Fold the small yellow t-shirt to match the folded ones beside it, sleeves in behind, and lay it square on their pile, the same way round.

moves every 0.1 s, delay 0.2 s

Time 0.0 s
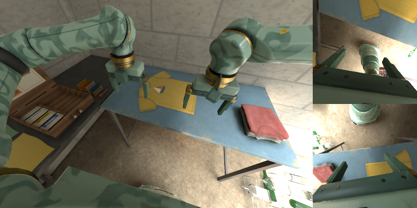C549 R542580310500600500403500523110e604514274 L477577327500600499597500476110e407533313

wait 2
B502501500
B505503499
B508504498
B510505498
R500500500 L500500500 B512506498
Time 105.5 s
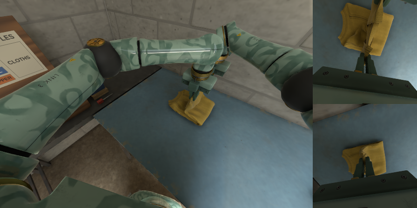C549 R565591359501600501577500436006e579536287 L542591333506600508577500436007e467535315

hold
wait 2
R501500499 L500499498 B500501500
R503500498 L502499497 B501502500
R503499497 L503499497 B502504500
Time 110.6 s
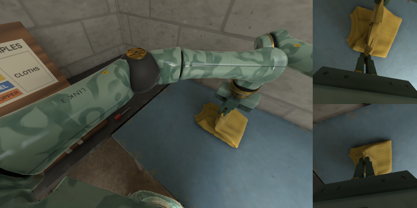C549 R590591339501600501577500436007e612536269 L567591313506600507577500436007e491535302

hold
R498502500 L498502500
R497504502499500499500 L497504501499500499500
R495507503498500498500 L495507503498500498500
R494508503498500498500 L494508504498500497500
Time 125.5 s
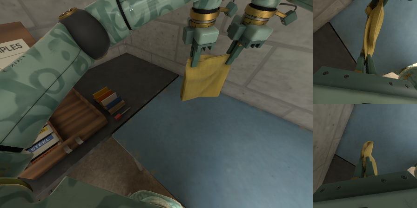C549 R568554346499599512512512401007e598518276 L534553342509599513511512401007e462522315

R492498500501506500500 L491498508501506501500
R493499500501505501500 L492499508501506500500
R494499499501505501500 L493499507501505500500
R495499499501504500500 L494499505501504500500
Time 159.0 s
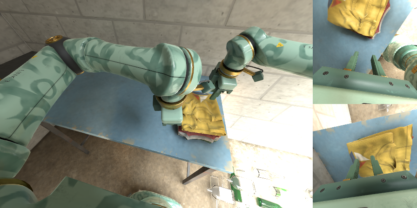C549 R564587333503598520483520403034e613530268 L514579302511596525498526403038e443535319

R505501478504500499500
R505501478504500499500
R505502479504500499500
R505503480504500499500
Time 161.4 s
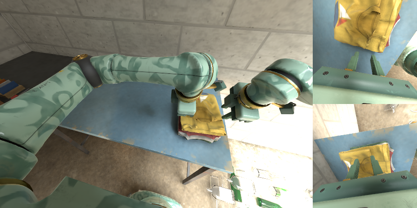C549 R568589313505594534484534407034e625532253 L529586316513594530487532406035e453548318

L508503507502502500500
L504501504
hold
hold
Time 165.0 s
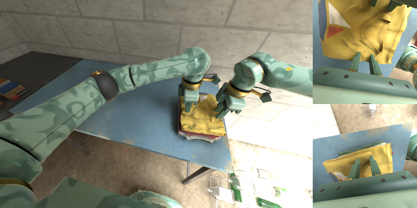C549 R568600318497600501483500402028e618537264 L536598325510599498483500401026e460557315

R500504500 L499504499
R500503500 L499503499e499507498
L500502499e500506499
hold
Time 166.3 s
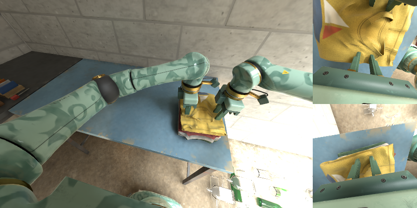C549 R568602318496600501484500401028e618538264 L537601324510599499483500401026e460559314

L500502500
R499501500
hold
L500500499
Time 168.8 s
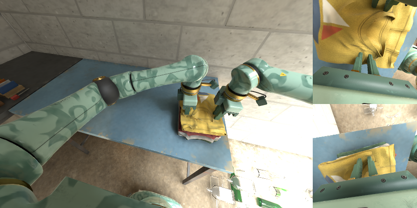C549 R568604318496600501484500401010e618539264 L537602324511599499483501401010e460561314

hold
R500501499500500500497 L500501499500500500497
hold
R500501500500500500503
hold
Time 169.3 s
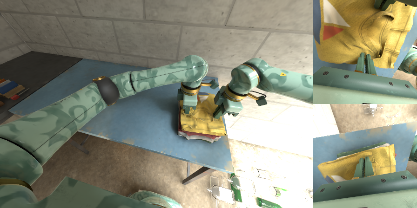C549 R568604318496600501484500401005e618539264 L537602324511599499483501401006e460561314

R500502499499500500495
L500502500
R500501500
L500501500
hold
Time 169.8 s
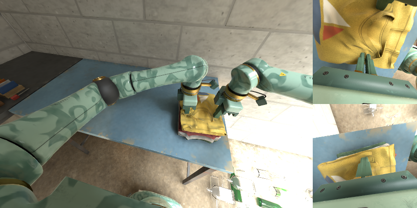C549 R568604318496600500484500401000e618539264 L537603324511599499484501401006e460561314

hold
L500501499
R500502499
hold
hold
R500501500
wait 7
R500502499
hold
L500502500
R500501500
L500501500
hold
hold
hold
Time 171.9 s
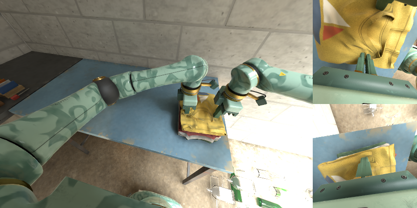C549 R568604318496600500484500401000e617539264 L537603324511599499484501401006e460561314

hold
hold
R500502499
hold
hold
R500501500
hold
hold
hold
hold
hold
R500502499
hold
hold
R500501500
hold
hold
hold
hold
hold
R500502499
hold
hold
hold
R500501500
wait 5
R500499500500500500514
R500499499500500500529
hold
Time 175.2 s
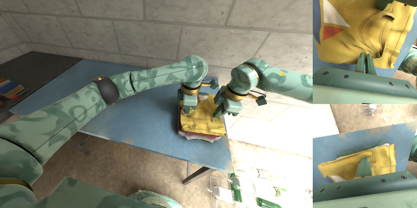C549 R568604318496600500484500401000e617539264 L537603324511599499484501401006e460561314

hold
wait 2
R500502500
R500503500
hold
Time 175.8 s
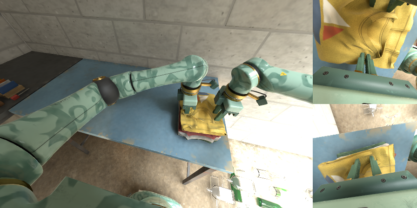C549 R568603318496600500484500401029e618539264 L537603324511599499484501401006e460561314

hold
hold
R500502500
hold
R500503500
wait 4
R500502500500500500494
hold
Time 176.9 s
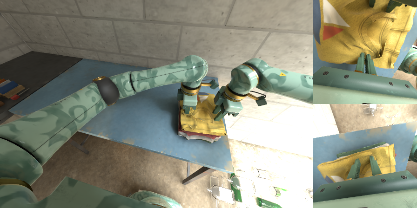C549 R568604318496600501484500401029e618539264 L537603324511599499484501401006e460561314

hold
hold
R500503499500500500495
hold
hold
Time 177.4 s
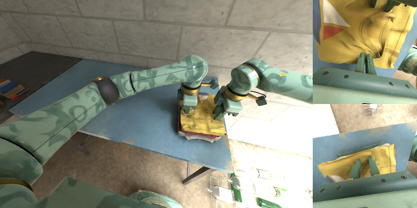C549 R568604318496600501484500401019e618539264 L537603324511599499484501401006e460561314

hold
R500503500499500500495
hold
R500502499
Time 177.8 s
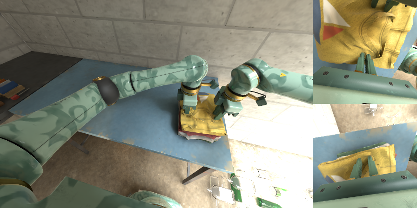C549 R568604318496600501484500401014e618539264 L537603324511599499484501401006e460561314

hold
R500503499500500500495
hold
hold
hold
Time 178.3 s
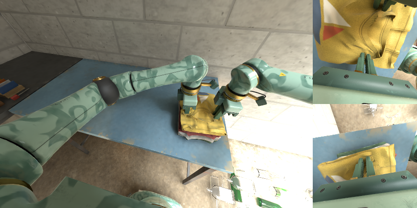C549 R568604318496600501484500401009e618539264 L537603324511599499484501401006e460561314

R500503500499500500497
hold
R501502499500500500504
hold
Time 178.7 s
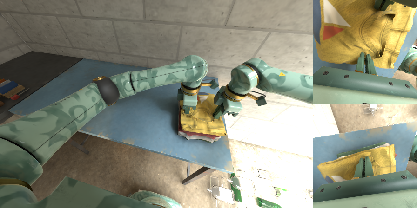C549 R568604318496600500484500401004e617539264 L537603324511599499484501401006e460561314

R500503500500501500495
hold
hold
hold
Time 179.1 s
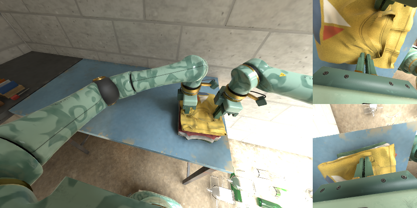C549 R568604318496600501483500401000e618539264 L537603324511599499484501401006e460561314

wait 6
R500499499
R500497499499500500512
R500496499
R500494498500500500514
R500494497502500500500
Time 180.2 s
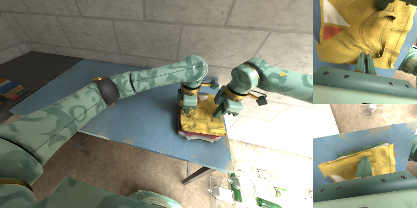C549 R568603318496600500483500401012e618539264 L537603324511599499484501401006e460561314

R500495495503500499500
R501497493505500499500
R501498491506500499500
R500500492505500499500
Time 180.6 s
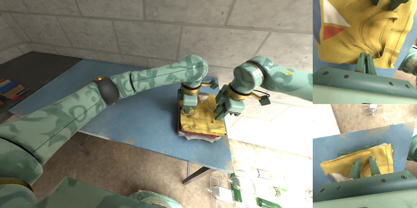C549 R568601316497600504483503401025e620538261 L537603324511599499483501401006e460561314

R500502494504500499500
R500504496503500499500
R500506498502500500500
R500506499502500500500
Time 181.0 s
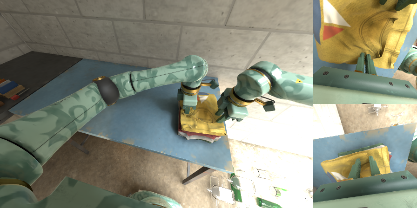C549 R568601313499599511483511402025e622539258 L537603324511599499484501401006e460561314

R500505499
hold
R500501500
hold
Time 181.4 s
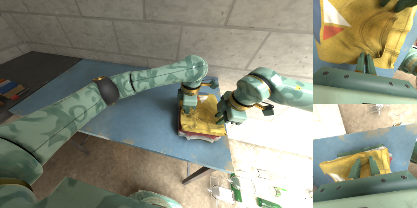C549 R568604313499599514483513402025e623540258 L537603324511599499484501401006e460561314

hold
hold
hold
R500501500
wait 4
R500501500
hold
hold
R500501499500500500505
R500501498
R500501497500500500505
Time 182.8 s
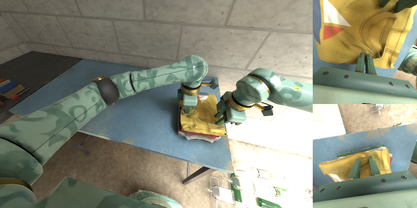C549 R568604313499599514483513402030e623540258 L537603324511599499484501401006e460561314

R500501497
R500501497
hold
hold
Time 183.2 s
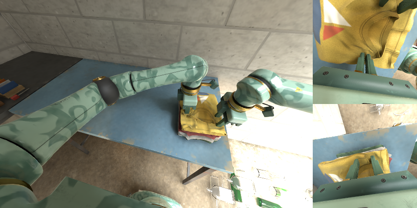C549 R568604312499599514483513402035e623540257 L537603324511599499483501401006e460561314

R500502499
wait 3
R500501498
R500501498500500500493
hold
hold
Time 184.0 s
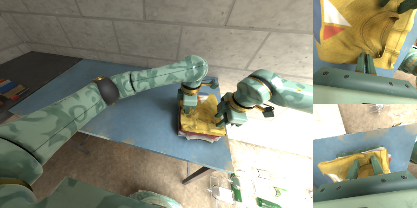C549 R568604312499599514483514402028e623540257 L537603324511599499483501401006e460561314

hold
R500500500500500500494
hold
R500501500500500500494
hold
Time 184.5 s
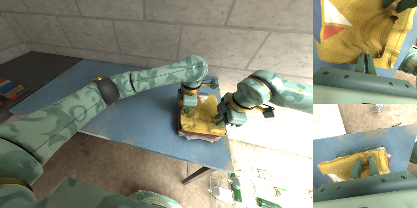C549 R568604312499599514483514402022e623540257 L537603324511599499483501401006e460561314

R500501500500500500494
hold
R500500499500500500496
hold
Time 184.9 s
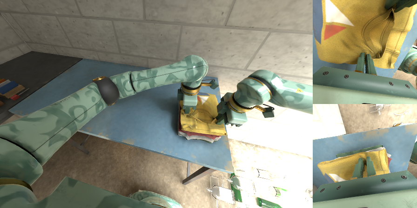C549 R568604312499599514483514402011e623540257 L537603324511599499483501401006e460561314

hold
R500501500
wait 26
R500500499
hold
hold
R500501500
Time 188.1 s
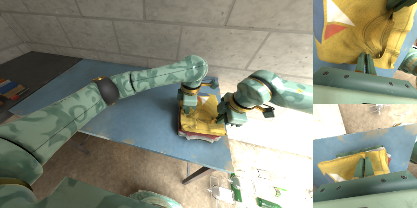C549 R568604312499599514483514402005e623540257 L537603324511599499483501401006e460561314

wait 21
R500500500
hold
hold
R500498499 L500499499
R500496499 L500496499500501501500
R500494500 L499494499
R500493499500500500495 L499493498
R500493498 L499493497
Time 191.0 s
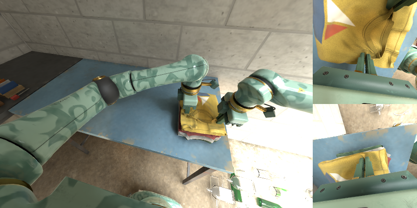C549 R568603311499599514483514402005e623539257 L537601324510599499483500402006e460559314

R499494498 L499493496
R499495497 L499494494499500501500
R499496496 L498495492
R500496495500500499500 L498496490500500500500
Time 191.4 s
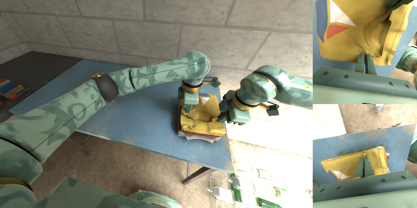C549 R568600311499599514483514402003e624538256 L536599323510599498483500402006e460557315

R499497494 L497497489
R499498493 L497498489
R499498492 L498498489
R499499493 L498499490
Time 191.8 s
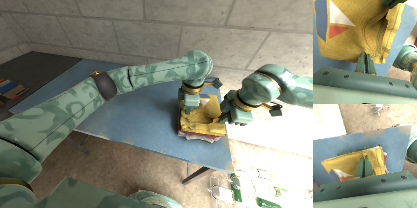C549 R568599309499599514484514402003e624537255 L535597318510600498483500402006e458556316

R499499495 L498499492
R500500497 L499500495
hold
hold
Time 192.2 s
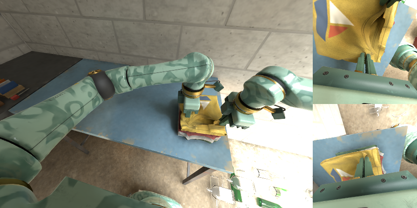C549 R568598306499599514483514402003e625537254 L535597315510600498483500401006e458556316

hold
R499499498
R499499496 L500499498
R499500494 L499500497
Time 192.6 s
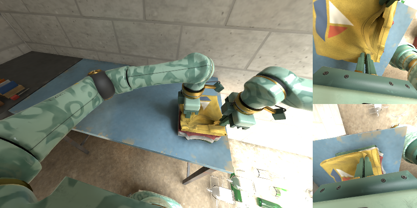C549 R567598306499599514483514402003e625537254 L535597314510600498483500402006e458556316

R499500493 L499500496
R499500493 L499500496
R499500492 L499500497500500499500
R499501492 L499500497
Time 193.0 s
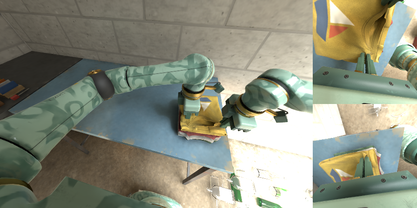C549 R567598303499599514484514402003e626538253 L534597313510600498483500402006e458556316

R498501492 L499500496
R498500492 L499500496
R499500493 L499500497
R499500494 L499500497
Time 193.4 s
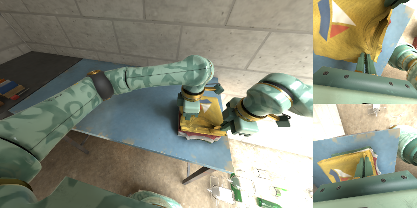C549 R566599300499599514483514402003e626538252 L534597312511599498483500402006e457556316

R500500496
hold
hold
hold
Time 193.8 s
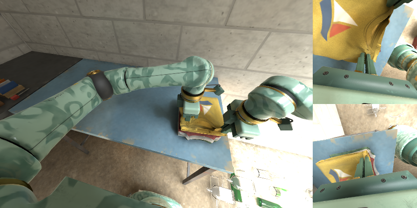C549 R566599298499599514483514402003e627538251 L534598311510599498483500402006e457556316

R499499499500500501500
R499500499 L500499498
R500501499500500500500 L500500497
R500502499 L500500496
R500502499 L499501496500499500500
